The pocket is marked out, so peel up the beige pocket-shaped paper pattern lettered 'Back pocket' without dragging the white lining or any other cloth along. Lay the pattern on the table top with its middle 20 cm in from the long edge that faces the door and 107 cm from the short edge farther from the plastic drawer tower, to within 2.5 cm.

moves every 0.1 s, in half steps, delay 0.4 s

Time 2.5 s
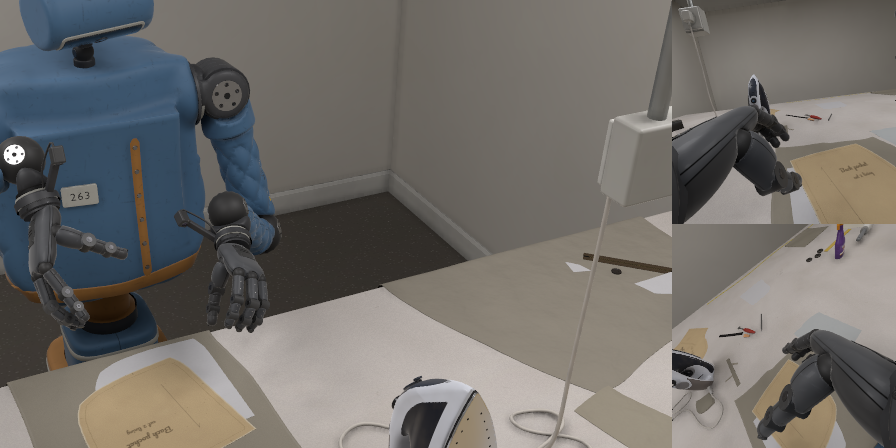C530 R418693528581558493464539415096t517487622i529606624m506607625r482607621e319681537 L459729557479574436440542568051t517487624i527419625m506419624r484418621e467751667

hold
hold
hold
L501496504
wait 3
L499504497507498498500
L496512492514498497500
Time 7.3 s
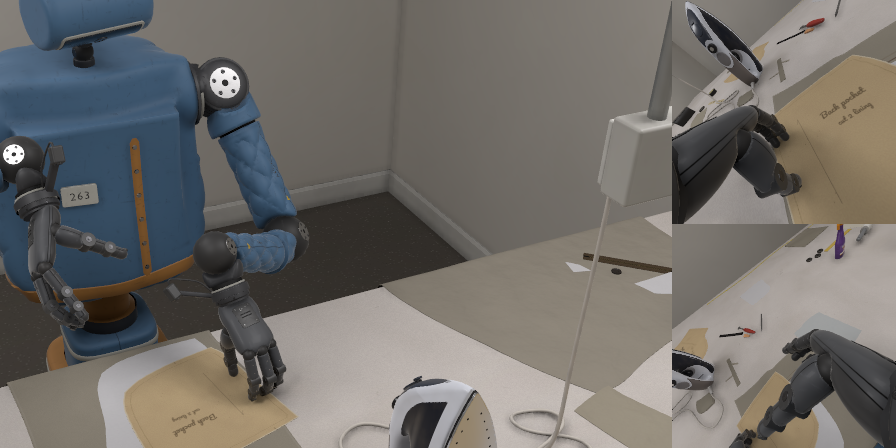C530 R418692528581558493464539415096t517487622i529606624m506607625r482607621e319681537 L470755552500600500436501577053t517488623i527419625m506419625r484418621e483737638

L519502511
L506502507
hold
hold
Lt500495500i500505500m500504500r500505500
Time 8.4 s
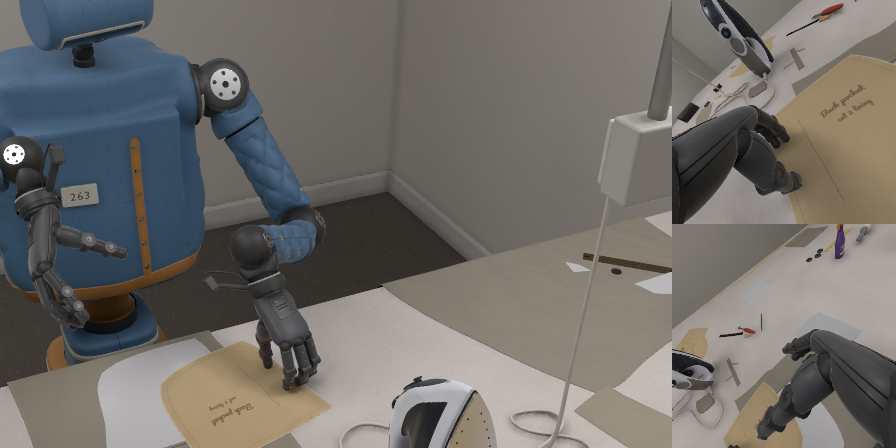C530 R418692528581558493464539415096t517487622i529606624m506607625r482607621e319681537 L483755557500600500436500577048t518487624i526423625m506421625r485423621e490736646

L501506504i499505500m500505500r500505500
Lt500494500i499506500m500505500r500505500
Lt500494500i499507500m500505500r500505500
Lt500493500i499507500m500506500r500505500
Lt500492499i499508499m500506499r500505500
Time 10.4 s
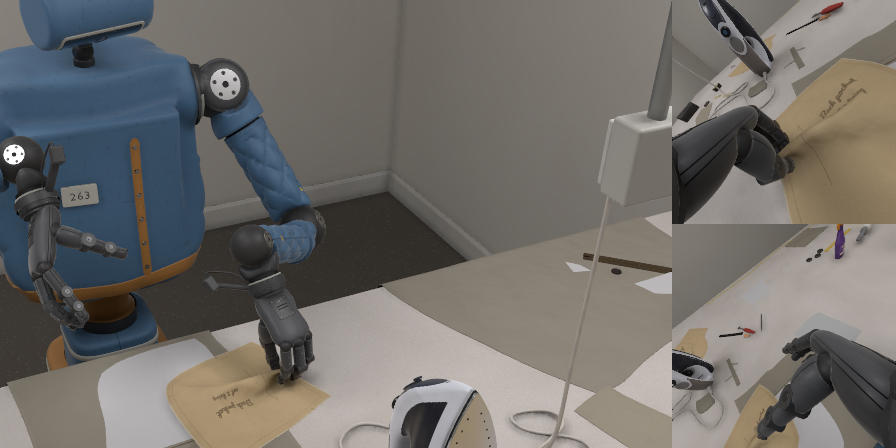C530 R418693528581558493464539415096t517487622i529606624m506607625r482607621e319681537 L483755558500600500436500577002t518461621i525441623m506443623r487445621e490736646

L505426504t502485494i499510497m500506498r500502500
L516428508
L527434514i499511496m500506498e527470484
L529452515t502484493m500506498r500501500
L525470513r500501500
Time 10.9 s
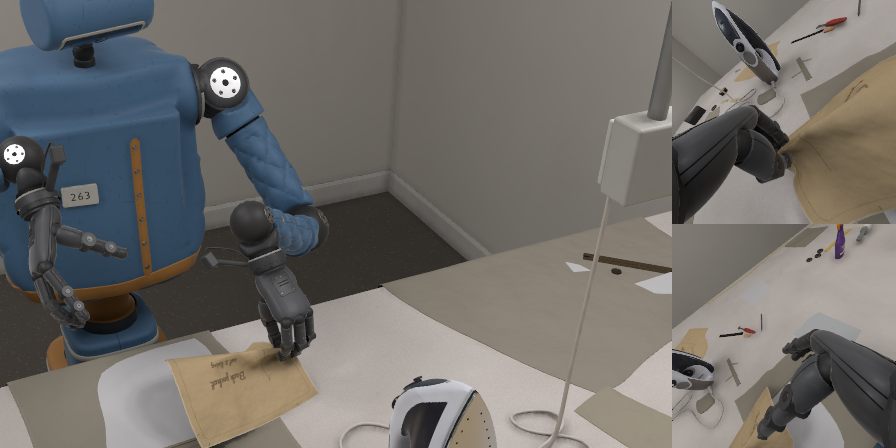C530 R418692528581558493464539415096t517487622i529606624m506607625r482607621e319681537 L484741558500600500436500577000t517457620i524443623m506445623r487446621e491733642

L512486509i499511496m500506498r500501500
L503494503r500501500
Lt502483493m500506497
Li499512496m500506497r500501500
hold
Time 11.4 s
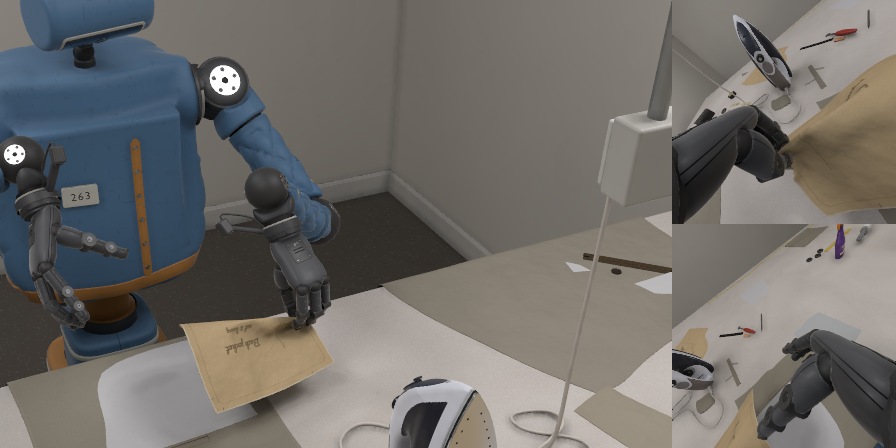C530 R419692528581558493464539415096t517487622i529606624m506607625r482607621e319681537 L490729561500600500436500577000t517458621i524443623m506446624r487447621e496727639

Lt502482492m500507497r500501500
Lr500501500
Li499513495
Lm500507497r500501500
hold
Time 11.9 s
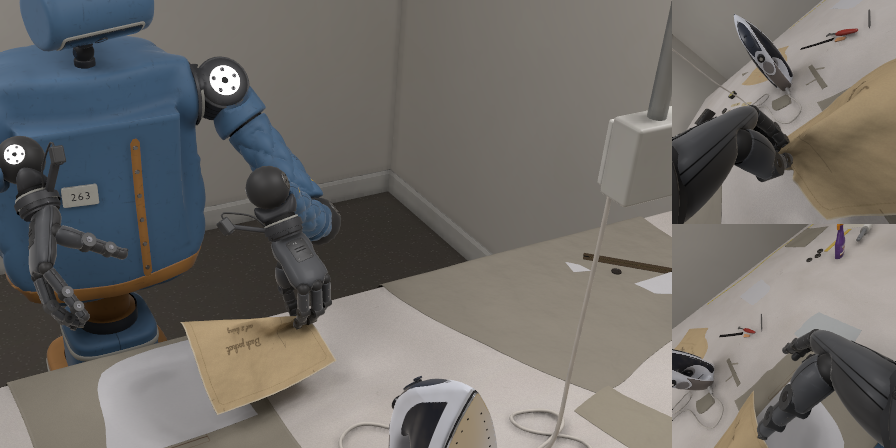C530 R418692528581558493464539415096t517487622i529606624m506607625r482607621e319681537 L490729561500600500436500577000t517458621i524443624m506447624r487449621e497727639

Lt503481492
Lm500507497
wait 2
Lt503480491m500508496r500501500
L505498504
L519498511
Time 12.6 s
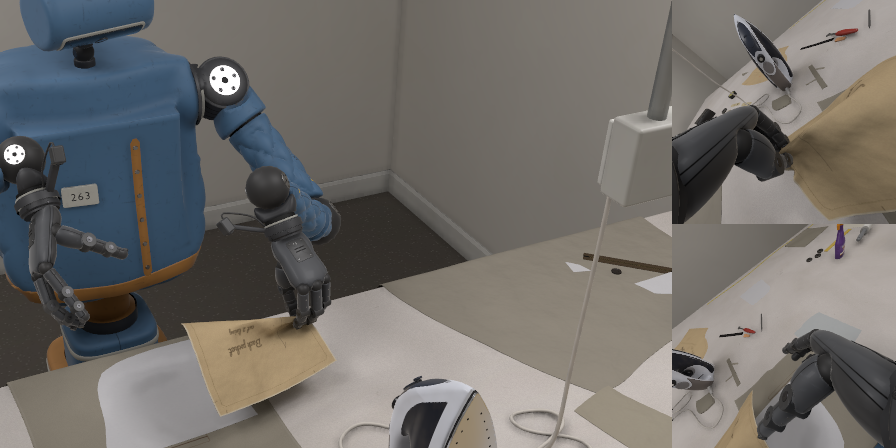C530 R418692528581558493464539415096t517487622i529606624m506607625r482607621e319681537 L490729561500600500436500577000t517458622i524443624m506447624r487450621e497727639

L537500522500502500500
L557502531500506500500
L573502539500506500500
L586502544500506500500
L592504546498506499500
L591504548498506499500
L585508546500506500500
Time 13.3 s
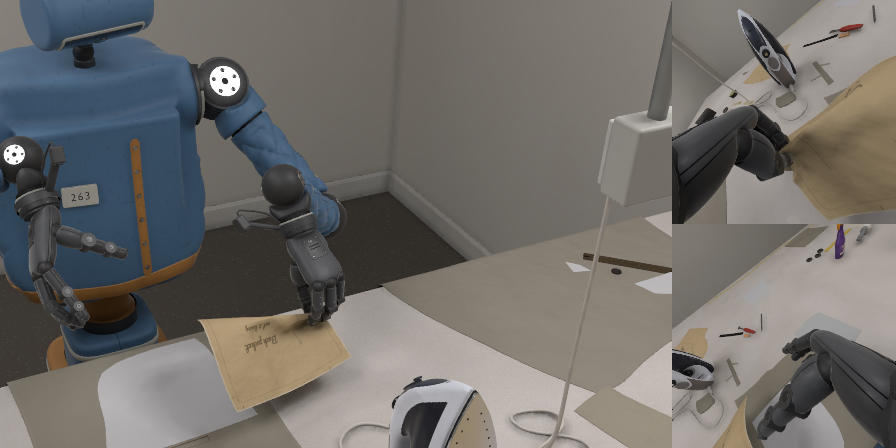C530 R418692528581558493464539415096t517487622i529606624m506607625r482607621e319681537 L498729565500600500438500578000t517458622i524443624m506447624r487451621e501727645

L580516542500506500500
L568528536501506498500
L552542527
L534552519500502500500
L514558509
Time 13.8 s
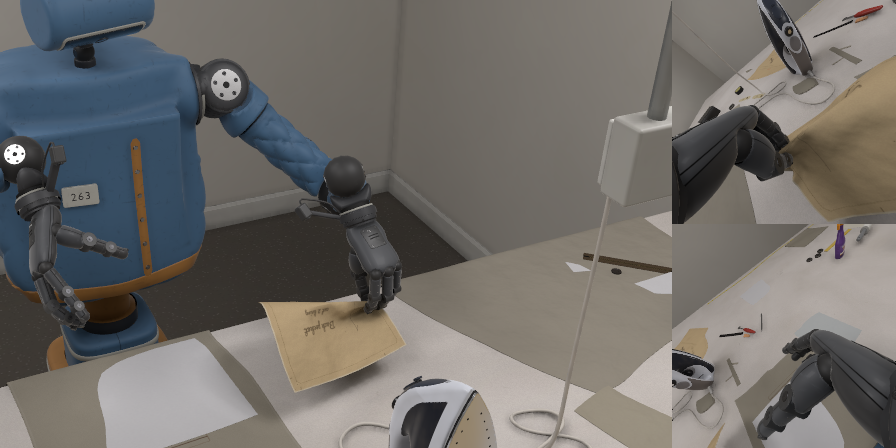C530 R419692528581558493464539415096t517487622i529606624m506607625r482607621e319681537 L523731577500600500442500582000t517458622i524443624m506447624r487451621e509724664

L501558504
L497552501
L497544501
L497532501
L497518501
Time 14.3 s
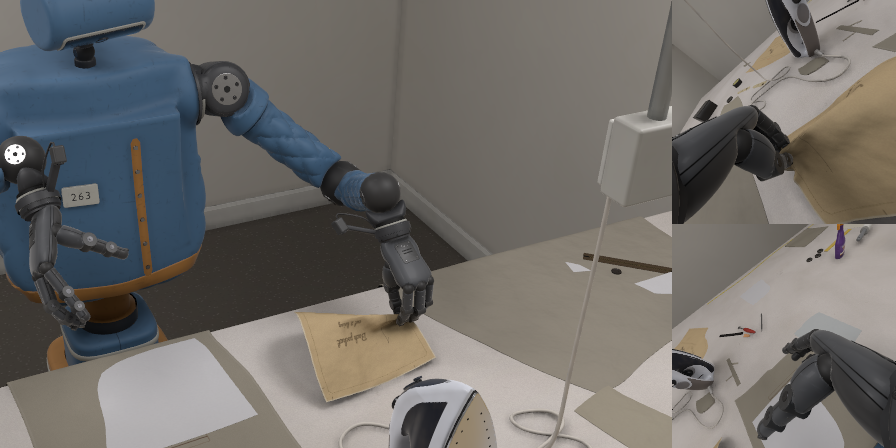C530 R419692528581558493464539415096t517487622i529606624m506607625r482607621e319681537 L536744583500600500445500584000t517458622i524443624m506447624r487451621e509725675

L497508501
hold
hold
hold
hold
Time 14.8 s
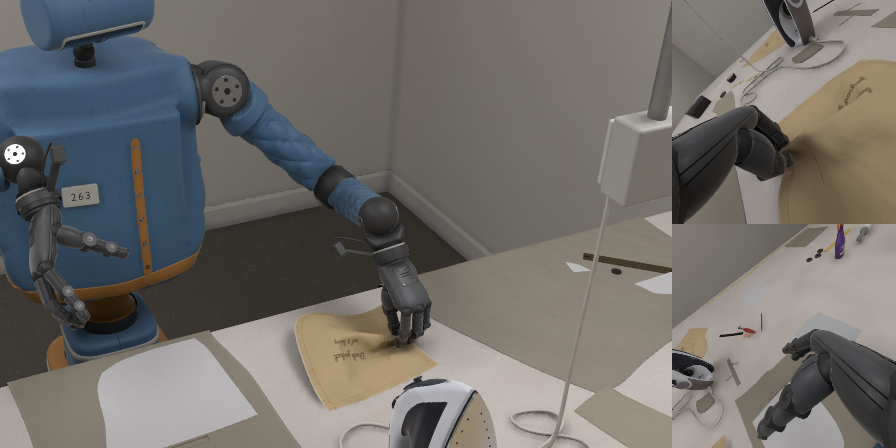C530 R419692528581558493464539415096t517487622i529606624m506607625r482607621e319681537 L535755583500600500445500584000t517458622i524444624m506447624r487451621e506728677

hold
L498502499
L499502496t501493497i500503499m500497500r499490503
L502502494t499520504i502480503m500480503r497470504
L502502494t499542502i503463501m500461501r497461501
L500502494t500546501i504461499m500465500r497465497
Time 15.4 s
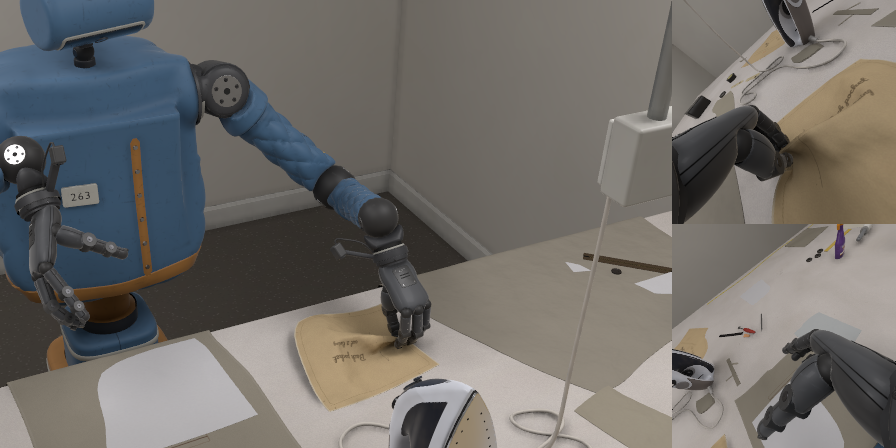C530 R419693528581558493464539415096t517487622i529606624m506607625r482607621e319681537 L535755583500600500445500584000t517458622i524444624m506448624r487451621e506728677

L499506496t500540496i503468496m500471497
L498504499t501530495i501489498m500480496
R499496504 Lt501522494i500500501m500485496
L497500503i500504501m500490498
Lt500499501i500504501m500499501r500501500
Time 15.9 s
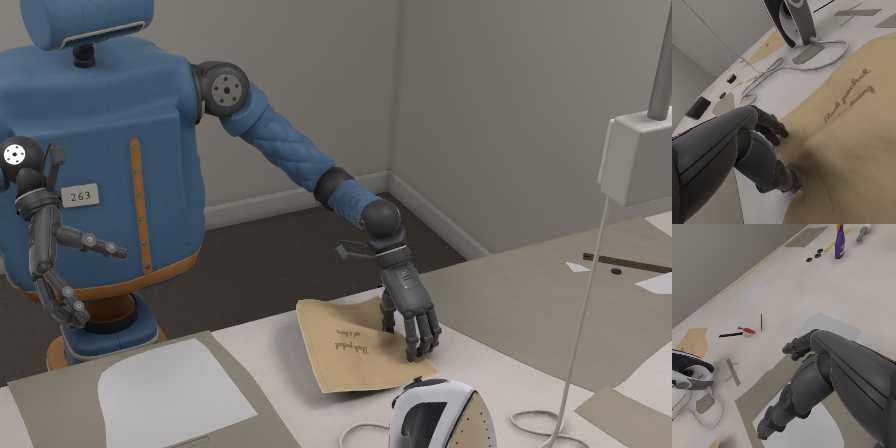C530 R419693528581558493464539415096t517487622i529606624m506607625r482607621e319681537 L536755581500600500445500584067t517493625i528407625m506411625r483408622e506728675

Lt500481505i499507501m500509503r500505500
Lt500468506i499512502m500514503
Lt501458501i499520501m500516501
Lt502460498i499518500m500513500
Lt502474497i499510499r500502500
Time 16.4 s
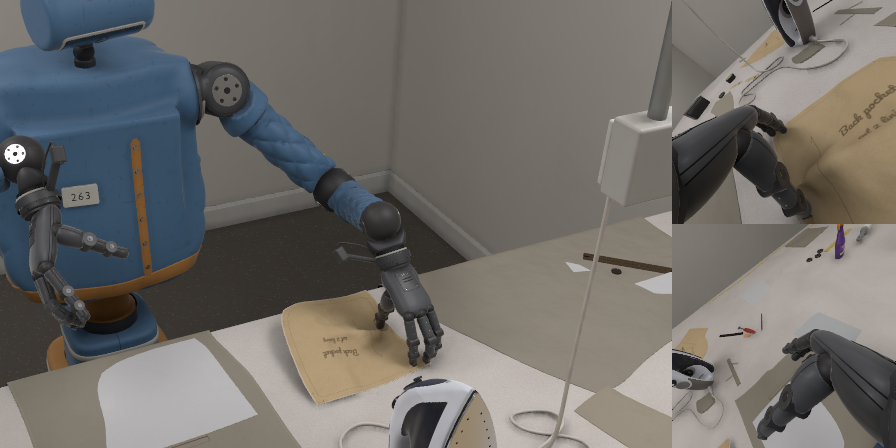C530 R419692528581558493464539415096t517487622i529606624m506607625r482607621e319681537 L536755581500600500445500584096t517514621i528403625m506395623r483404621e506728674

Lt502478493i499517496m500516499r501508500
Lt500491496i499513497m500517499r501513500
Lt499501499i499508498m500512499r501516500
Lt499506502i500502500m500505500r501516500
Lt499506502r501513500
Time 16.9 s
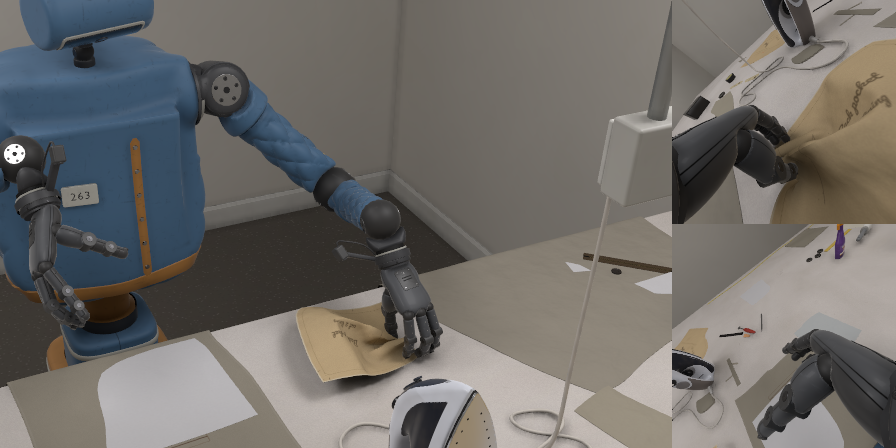C530 R419692528581558493464539415096t517487622i529606624m506607625r482607621e319681537 L536755581500600500445500584035t518471623i526424625m506415624r484410621e506728674

Lt500505502i500500501
Li500501500r500505500
Lt500504501
Lm500501501r500502500
Li500500501
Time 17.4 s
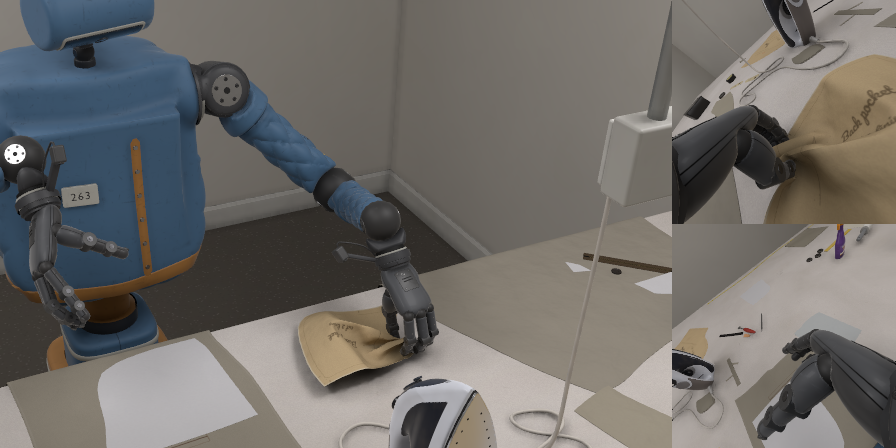C530 R419692528581558493464539415096t517487622i529606624m506607625r482607621e319681537 L536755580500600500445500584022t517469622i525432624m506430624r486432621e506728674

hold
Lr500501500
Li500501500m500501500
Lr500501500
hold
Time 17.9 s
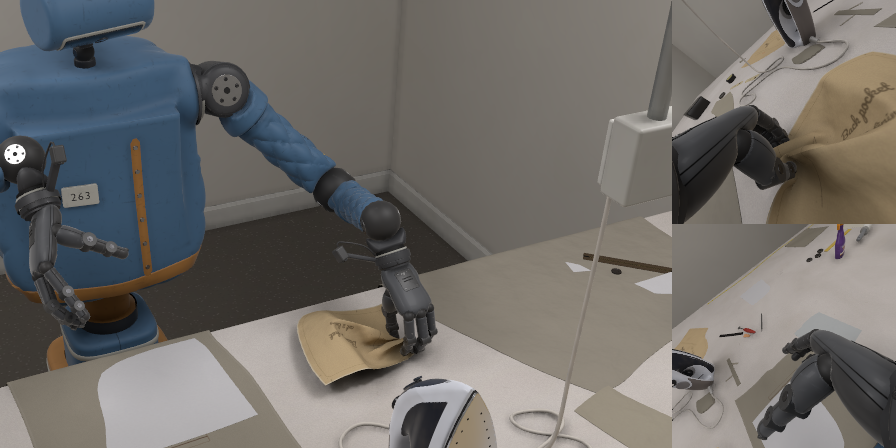C530 R419692528581558493464539415096t517487622i529606624m506607625r482607621e319681537 L536755580500600500445500584024t517471623i525432624m506431625r486436621e506728674

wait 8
Lt500506502i500495502m500495501r500494502
Lt499522502i502479502m500479502r498477503
Lt500536500i503466500m500471502r497467502
Lt500535497i503465497m500468499r497467498
Lt501527494i502476495m500472497r498477496
Lt501513496i501492497m500475495
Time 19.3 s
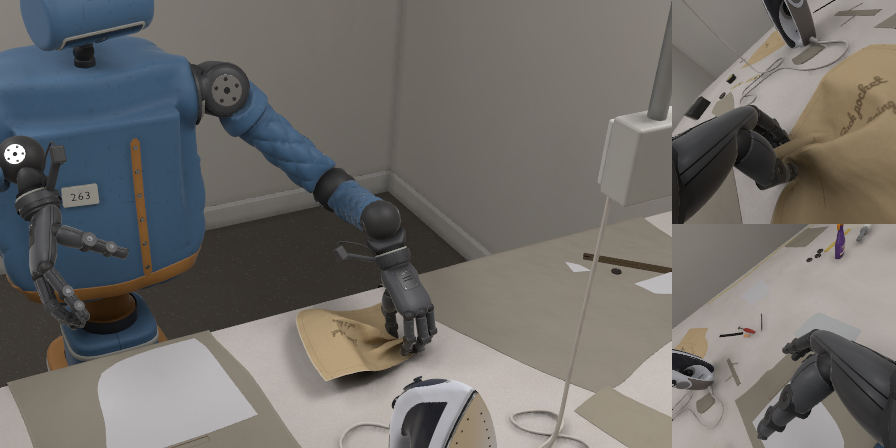C530 R419692528581558493464539415096t517487622i529606624m506607625r482607621e319681537 L536755580500600499445501584029t517475624i525431625m506428625r486433623e506728674

Lt500502500i500499500m500483496
Lm500491497r500499500
Li500499500m500505501
Lt500498501m500510503
Lt500498501
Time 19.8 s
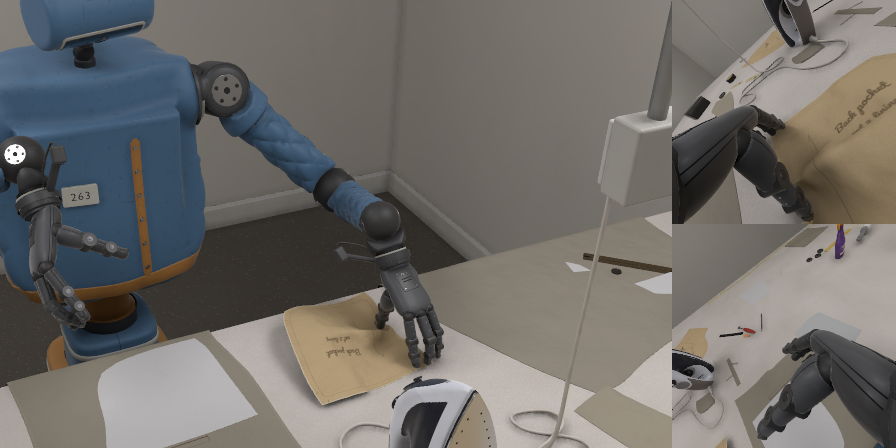C530 R419693528581558493464539415096t517487622i529606624m506607625r482607621e319681537 L536756581500600500445500584096t517516621i529394624m506387623r482393621e506728674

Lm500505502
Lm500504501
Lm500504501
hold
Lm500504501
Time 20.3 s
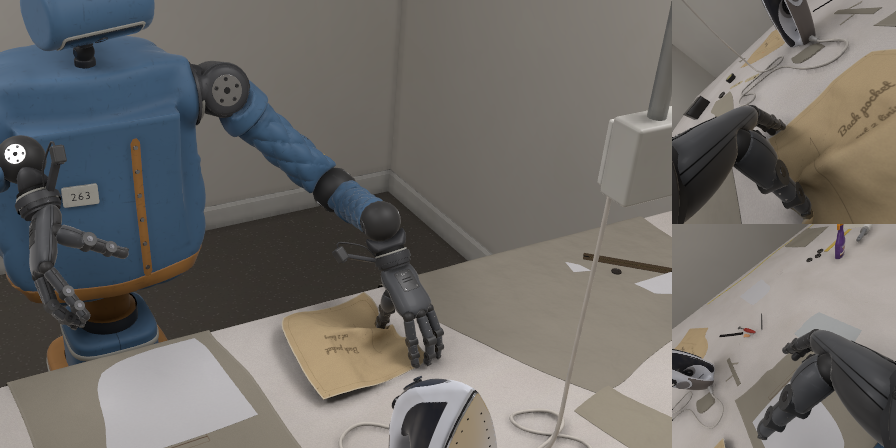C530 R419692528581558493464539415096t517487622i529606624m506607625r482607621e319681537 L536755581500600500445500584096t517513622i529395624m506390624r482393621e506728674

hold
Lm500504500
Lm500504500
hold
Lm500503501
hold
Lt499500500
Lm500502501
hold
Lt501500500
Lt500499500i500501500r500501500
L497490503t500497501i500502501m500501500r501506500
L495476502500500500500t500472505i499516503m500511500r501510500
L492458504t501452502i498526502m500516500r501509500
L485446505498500499500t501462501i499521501
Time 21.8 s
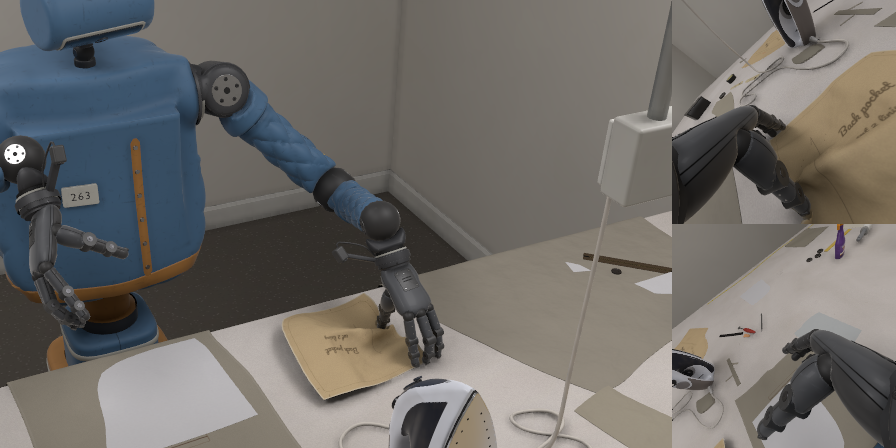C530 R419692528581558493464539415096t517487622i529606624m506607625r482607621e319681537 L536755581500600500445501584096t517513622i529395624m506394625r482393621e506728674

L470454506t500521497i501486498m500494500r500496500
L454472511
L449490511
L470498506
hold
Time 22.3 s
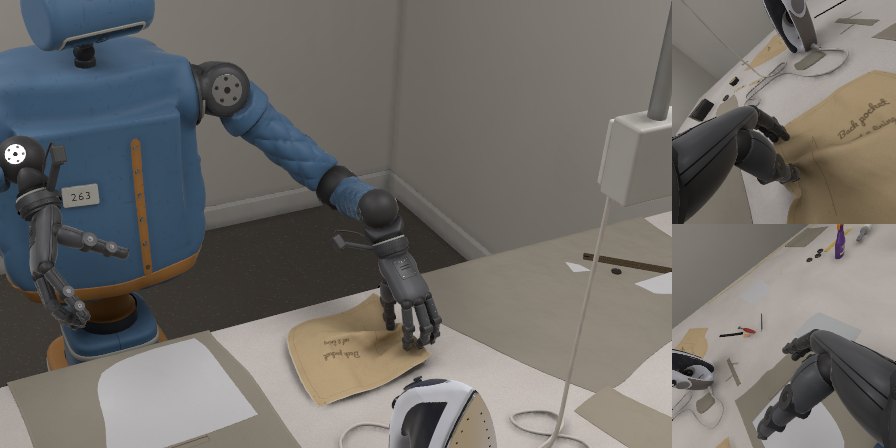C530 R419692528581558493464539415096t517487622i529606624m506607625r482607621e319681537 L535748581501600499445501584042t517473626i526421627m506409625r483404621e507727674

hold
hold
L486502503
L473512505
L473530505
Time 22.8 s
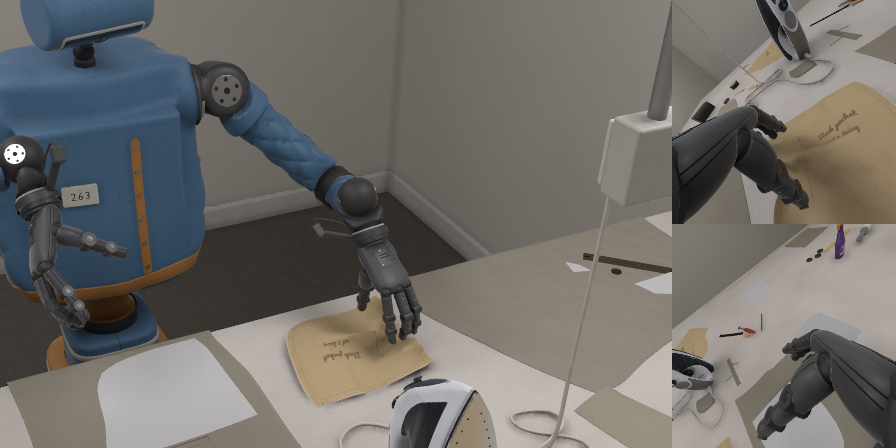C530 R419692528581558493464539415096t517487622i529606624m506607625r482607621e319681537 L526745583501600499445501583093t516508623i529399625m506398625r483399621e506728676

L481546506
L490544505
L495530502
L497512501
L497504501
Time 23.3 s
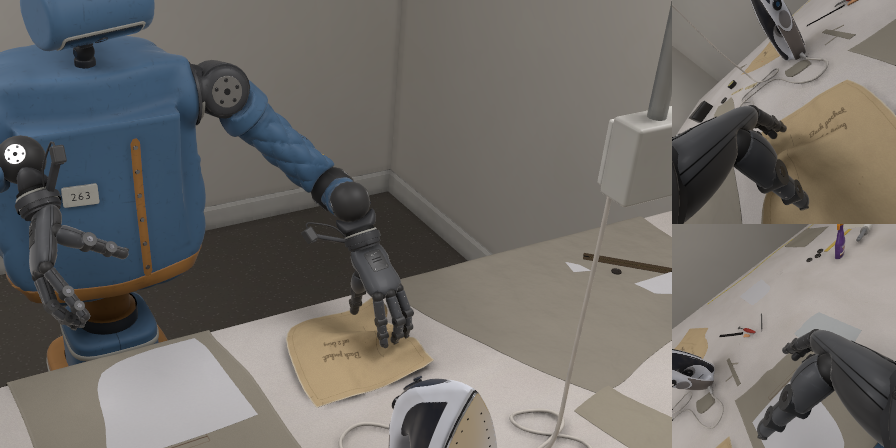C530 R419692528581558493464539415096t517487622i529606624m506607625r482607621e319681537 L522749583501600499445501584093t516508623i529399625m506398625r483399621e504730677

L497504501500500500500
Lm500499500
hold
L499504502
L506502496t501499501
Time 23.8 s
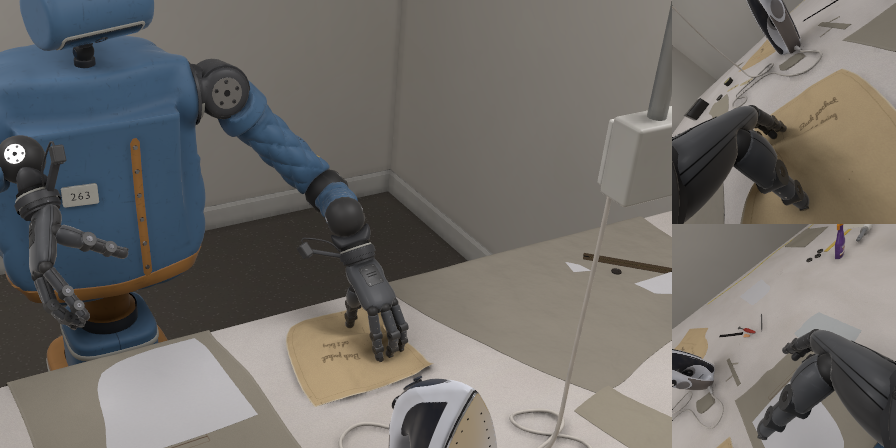C530 R419692528581558493464539415096t517487622i529606624m506607625r482607621e319681537 L521755583501600498445502583093t516509623i529399625m506399625r483399621e502732679

L515502488
L523502483
L523502483m500497500
L523502483
L525502484t500497501m500496500
L523502485
L517502487
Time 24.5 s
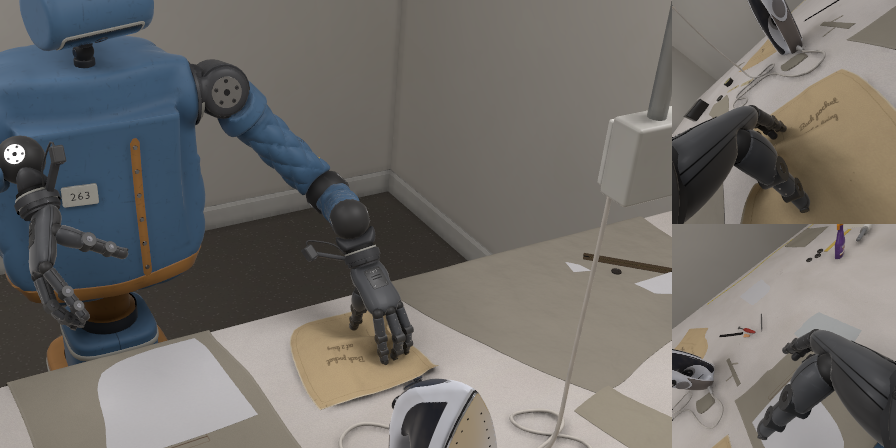C530 R418692528581558493464539415096t517487622i529606624m506607625r482607621e319681537 L524755581501600498445502583094t517510623i529399625m506400625r483399621e502731677

L511502493t500497501
Lm500496500
hold
Lt500496500
Lt500497500
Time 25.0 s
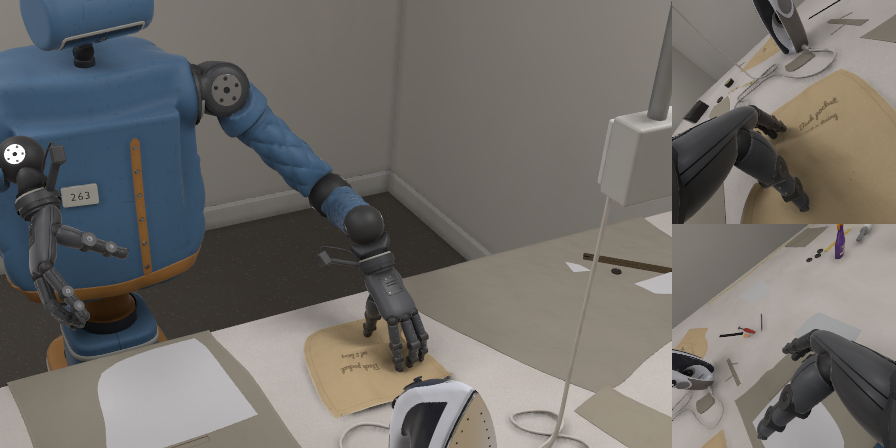C530 R419692528581558493464539415096t517487622i529606624m506607625r482607621e319681537 L530755576501600498445502584094t517509623i529399625m506399625r483399621e504730672

L499500502t499499500
L499488502t499501499m500498499
L499470502t499504498m500499499
L500446506496500501500t500502500m500501500
L502434513489500500500t500499502m500502501
L505436521478502501500
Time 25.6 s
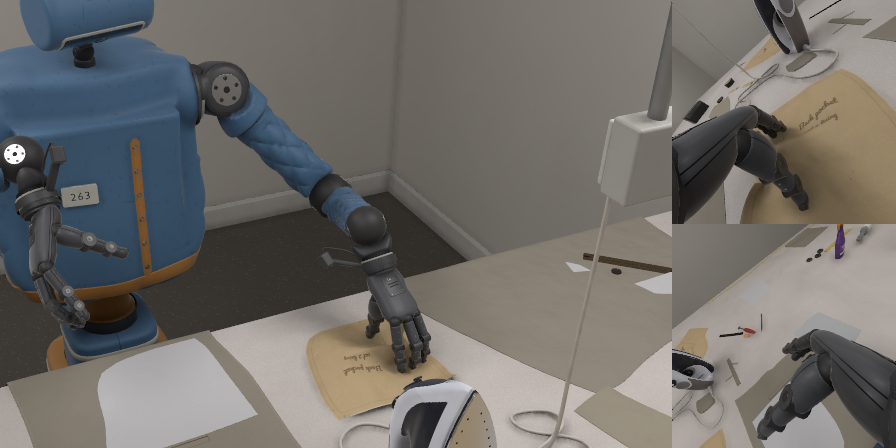C530 R419692528581558493464539415096t517487622i529606624m506607625r482607621e319681537 L530755576501600498445502583094t517508622i529399625m506397625r483399621e504730671

L509448529470502500500
L510458531466502500500m500501500
L508466531466504500500
L508470531466504500500
L508470531466502500500
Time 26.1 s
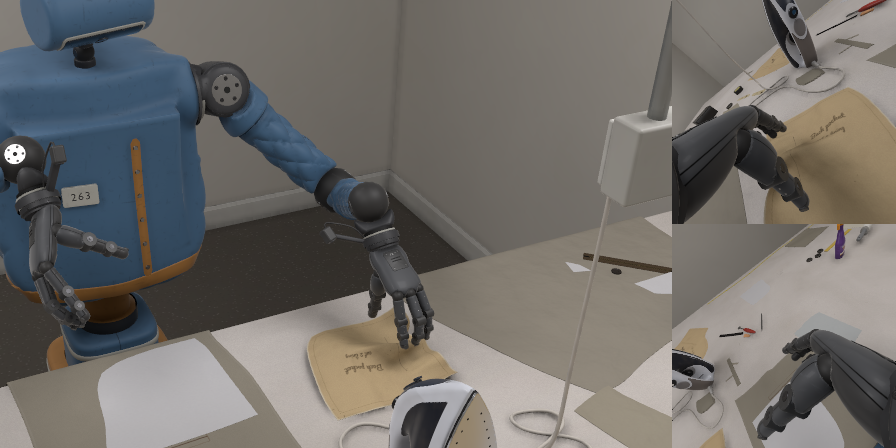C530 R419692528581558493464539415096t517487622i529606624m506607625r482607621e319681537 L531743578501599489445509583094t517508623i529399625m506397625r483399621e506728675

L508470531466502500500
L508470531467502498500
L508472531468502499500
L507474528470504500500
L505480521477502500500
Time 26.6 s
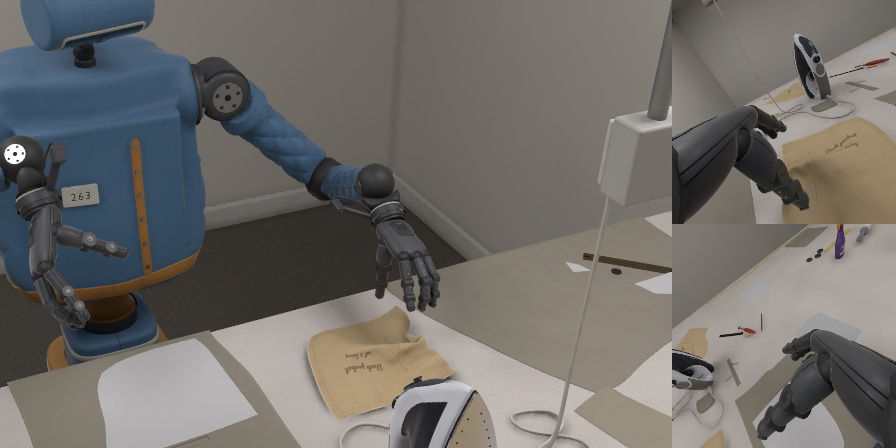C530 R419692528581558493464539415096t517487622i529606624m506607625r482607621e319681537 L534733585500591458448536577093t517508623i529399625m506398625r483399621e500731692

L503486514483500500500
hold
hold
hold
hold
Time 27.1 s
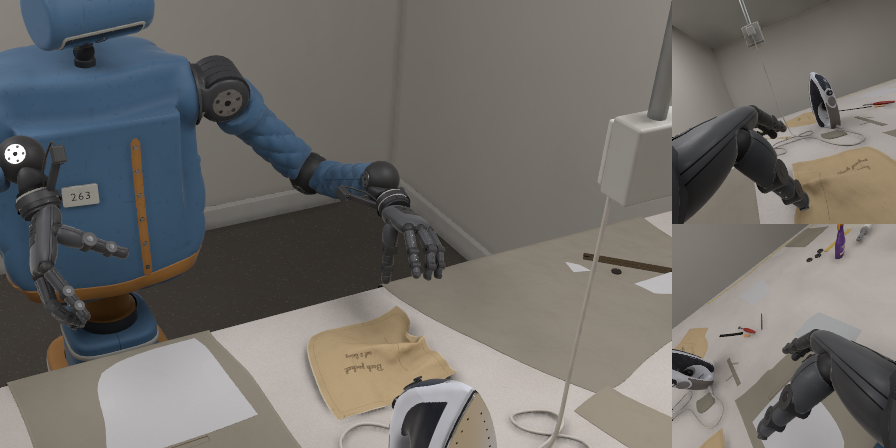C530 R419692528581558493464539415096t517487622i529606624m506607625r482607621e319681537 L536726592499575434449556565094t517508623i529399625m506398625r483399621e492733702

hold
L496496501
hold
hold
hold
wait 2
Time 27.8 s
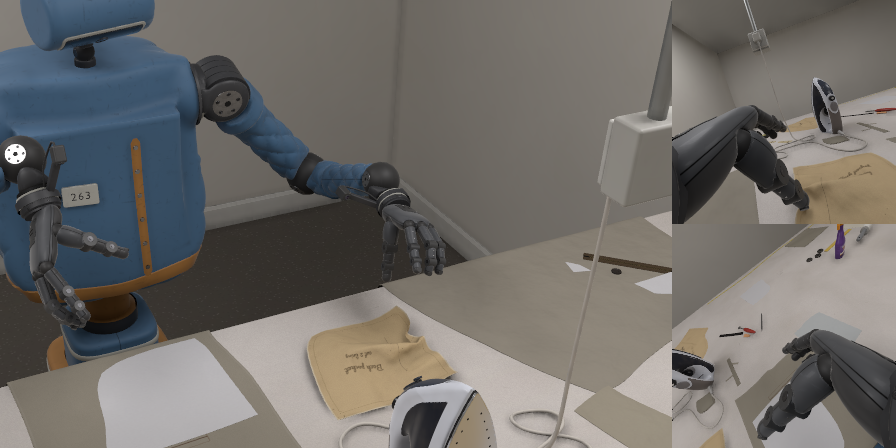C530 R419692528581558493464539415096t517487622i529606624m506607625r482607621e319681537 L536725592499573432449559563094t517508623i529399625m506398625r483399621e490734703

hold
hold
hold
hold
hold
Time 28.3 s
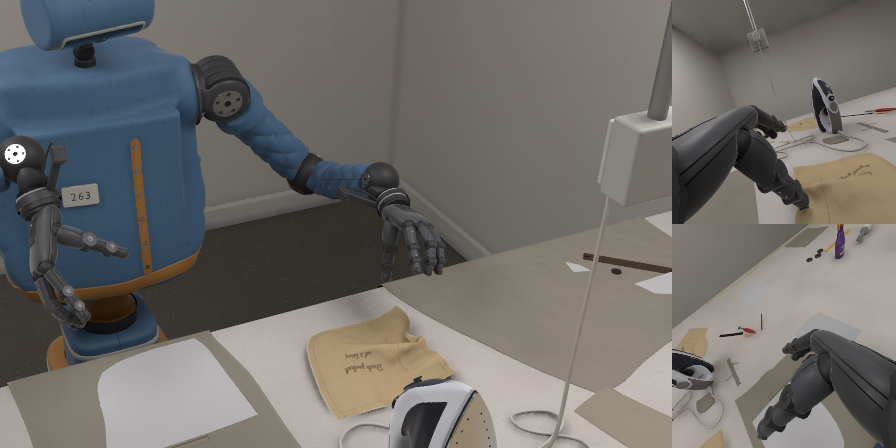C530 R419692528581558493464539415096t517487622i529606624m506607625r482607621e319681537 L536725592499573432449559563094t517508623i529399625m506398625r483399621e490734703

hold
hold
hold
hold
hold
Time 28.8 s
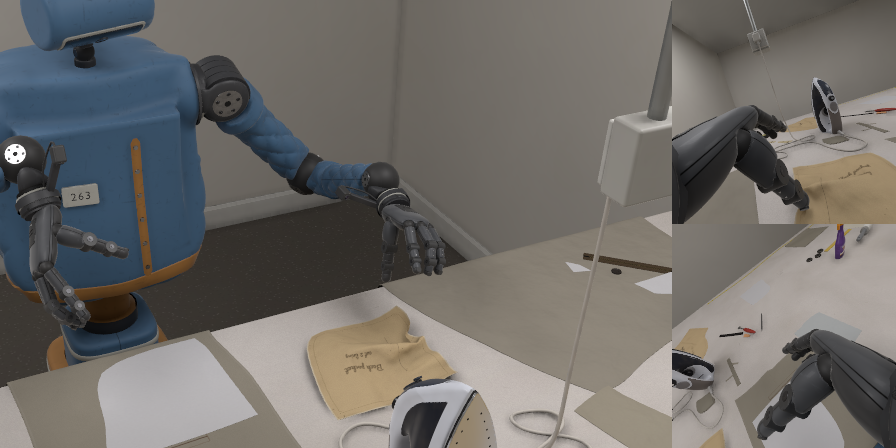C530 R419692528581558493464539415096t517487622i529606624m506607625r482607621e319681537 L536725592499573432449559563094t517508623i529399625m506398625r483399621e490734703

done
